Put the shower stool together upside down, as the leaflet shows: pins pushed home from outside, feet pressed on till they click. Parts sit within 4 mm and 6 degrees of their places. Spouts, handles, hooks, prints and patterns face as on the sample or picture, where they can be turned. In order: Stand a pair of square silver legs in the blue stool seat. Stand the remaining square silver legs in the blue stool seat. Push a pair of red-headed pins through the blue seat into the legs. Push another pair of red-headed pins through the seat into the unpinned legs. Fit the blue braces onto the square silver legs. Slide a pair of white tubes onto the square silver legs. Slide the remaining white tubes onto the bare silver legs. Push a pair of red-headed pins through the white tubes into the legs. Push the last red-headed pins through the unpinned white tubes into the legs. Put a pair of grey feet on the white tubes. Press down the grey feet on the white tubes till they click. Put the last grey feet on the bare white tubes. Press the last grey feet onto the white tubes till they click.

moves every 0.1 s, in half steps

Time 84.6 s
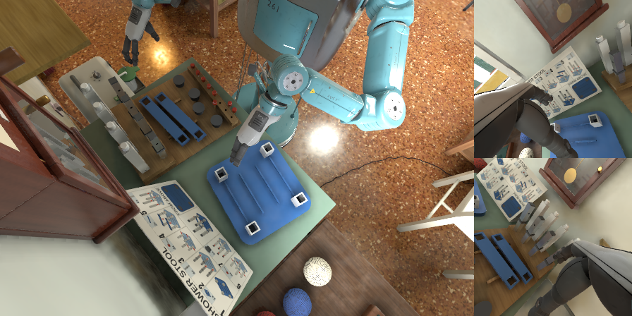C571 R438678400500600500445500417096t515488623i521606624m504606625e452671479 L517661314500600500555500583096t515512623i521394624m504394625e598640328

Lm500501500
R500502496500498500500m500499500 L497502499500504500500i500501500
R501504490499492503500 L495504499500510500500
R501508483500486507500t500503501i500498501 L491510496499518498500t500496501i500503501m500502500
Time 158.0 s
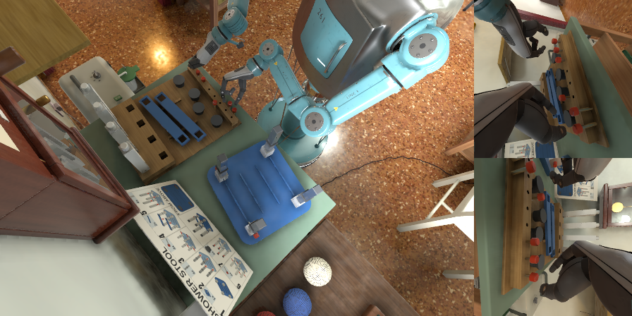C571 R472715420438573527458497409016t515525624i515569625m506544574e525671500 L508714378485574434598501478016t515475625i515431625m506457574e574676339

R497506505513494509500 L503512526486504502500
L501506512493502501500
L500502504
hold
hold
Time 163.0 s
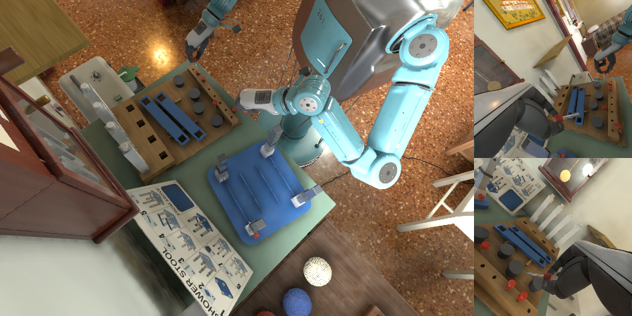C571 R474702413482597486425477438004t515533624i516559625m506544563e525669504 L517664341485597517598517490004t516467624i516440625m507455563e601659297

R505496498492504494500 L505478485510498498500
L504490493
hold
hold
hold
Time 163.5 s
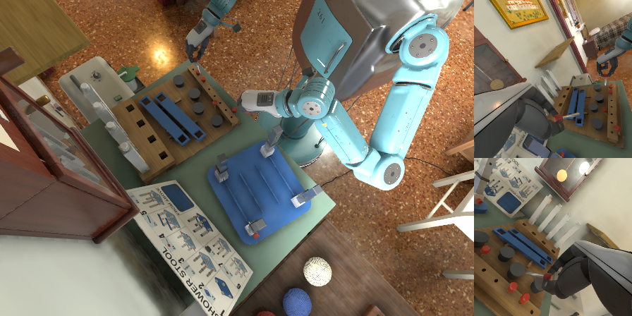C571 R475702413484597484424477439004t515533624i516559625m506544563e526670504 L518662339485597519598517492004t516467624i516440625m507455563e602657296

B499504505
B495513517
B488526534
L505500496502500501500 B482538550
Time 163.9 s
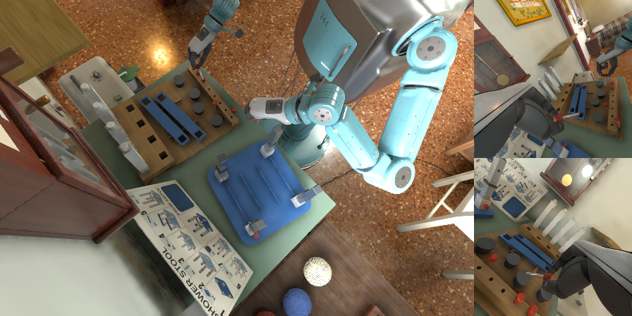C571 R479703402485597483427477435004t515533624i516559625m506544563e526670496 L526662331485597518599516496004t516467624i516440625m507455563e613657292

R505496496 B478546560
B477548564
B478546562
B481540554
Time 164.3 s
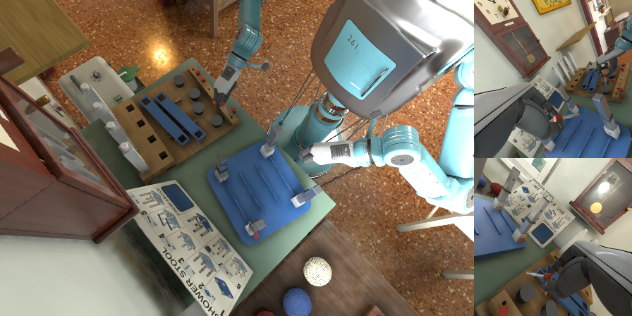C571 R504702363488597481440477423004t515533624i516559625m506544563e531670464 L563662302481597516597517515004t516467624i516440625m507455563e655658280

B486530540
B493517523
L494500503
hold
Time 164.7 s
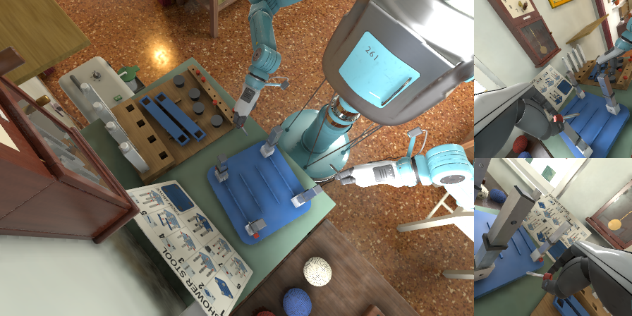C571 R516702348489597480447477418004t515533624i516559625m506544563e535670451 L580662292479597514596517523004t516467624i516440625m507455563e674658278

hold
hold
hold
Rt502513496m500501499
